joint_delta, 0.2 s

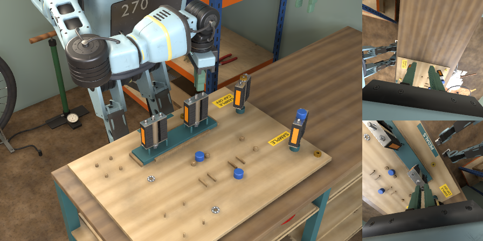R joints 92 19 -83 110 82 -96 -159, 372 -30 1009, -1 0 -100, -93 37 1, 9. L joints 102 53 -64 104 96 -114 -37, 436 298 1176, 0 0 -100, 100 1 0, 32. Torso joints 500. Base. Camera 1187 -723 1762, -61 47 -64, 61 79 0

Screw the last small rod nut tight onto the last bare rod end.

R495488496482489508494491 B500500500
